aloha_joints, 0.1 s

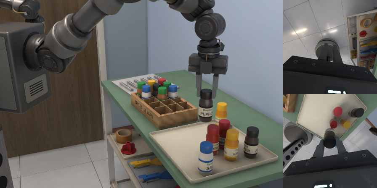R joints 22 134 -57 97 -58 37 79, 155 -735 1008, -1 0 -100, -2 -100 0, 36. L joints 116 21 -115 102 -70 21 0, 526 168 932, 0 0 -100, 19 -98 0, 16. Torso joints 641. Base. Camera -790 -868 1375, 87 32 -36, 34 -94 -2
[2.030, 0.360, -2.010, 1.777, -1.219, 0.362, 0.007, 0.15, 0.377, 2.338, -0.988, 1.687, -1.015, 0.641, 1.372, 0.33, 0.641, 0.000, 0.000, 0.000]

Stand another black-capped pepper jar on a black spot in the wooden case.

[2.030, 0.360, -2.010, 1.777, -1.219, 0.362, 0.007, 0.15, 0.363, 2.331, -0.847, 1.820, -1.042, 0.594, 1.541, 0.28, 0.641, 0.000, 0.000, 0.000]
